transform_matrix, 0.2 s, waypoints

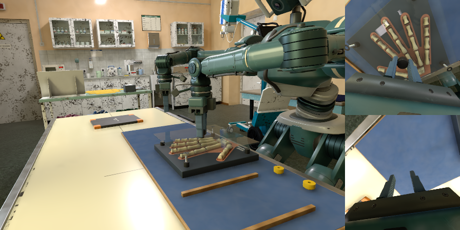R 437 -315 849, 0 0 -100, 35 94 0, 40. L 434 14 819, 0 0 -100, -72 -69 0, 27. Base. Camera 783 657 1034, -35 -91 -21, -93 37 -4
right matrix: -0.936 0.351 0.003 0.437 0.351 0.936 0.000 -0.315 -0.003 0.001 -1.000 0.849; gripper: 0.040
left matrix: 0.695 -0.719 -0.001 0.434 -0.719 -0.695 0.003 0.014 -0.003 -0.002 -1.000 0.819; gripper: 0.027
base: 0.000 0.000 0.000

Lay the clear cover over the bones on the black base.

right matrix: -0.936 0.351 0.003 0.436 0.351 0.936 0.000 -0.315 -0.003 0.001 -1.000 0.849
left matrix: 0.694 -0.720 0.004 0.434 -0.720 -0.694 -0.004 0.014 0.005 0.000 -1.000 0.817; gripper: 0.018
